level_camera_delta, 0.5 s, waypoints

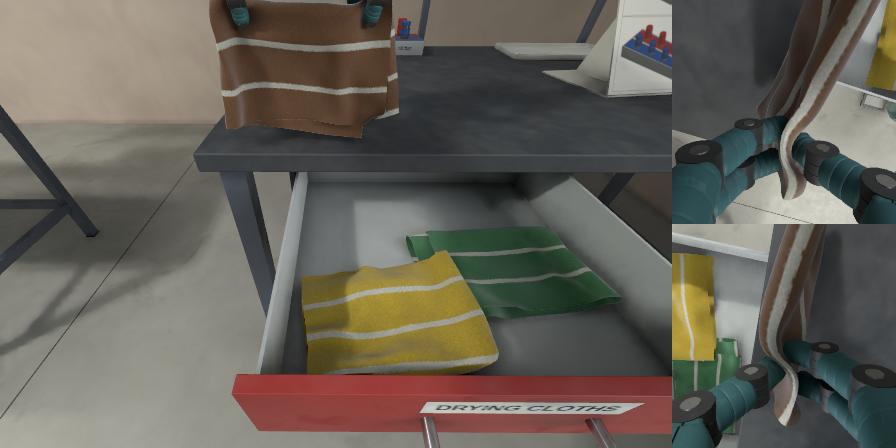R 38 30 391, -10 99 0, -24 -3 97, 0, tips 0 -7 146, 12 7 148, -12 12 145. L -108 33 395, 9 99 4, 25 1 -97, 0, tips 0 10 145, 12 -4 147, -12 -7 144. Base. Head 0 42. Camera 1040, 0 67 74, 100 0 0

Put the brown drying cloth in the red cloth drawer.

R527476473500500499500t500528481i500474486m500481491 L526475472500500501500t500472483i500523486m500516492 B500500500 E500499
